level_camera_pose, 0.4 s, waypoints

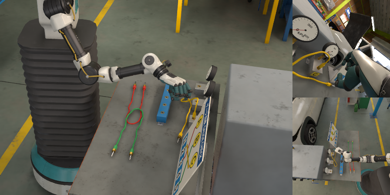R 190 1081 1413, 26 83 -49, 75 -49 -43, 15, tips 17 26 106, 17 68 108, 6 43 74, -10 40 66, -21 39 59. Base. Camera 1214, 2 60 80, 100 -3 0
R547770603526583451575451457015t500500500i500500500m500500500r500500500l500500500 B500500500

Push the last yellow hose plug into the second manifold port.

R542783593515580442591466476016t501500500r500501499
